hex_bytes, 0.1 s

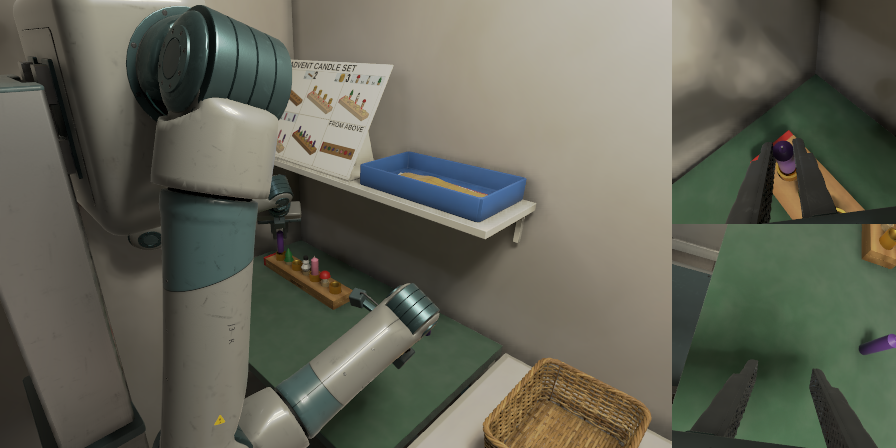R 64 609 649, -18 87 47, 72 -21 66, 59. L -186 584 1227, -10 79 60, 99 1 16, 21. Base. Camera 705, 0 41 91, 100 0 0

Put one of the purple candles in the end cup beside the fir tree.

8008008008008008008A27F37FE811800800800E15800800800
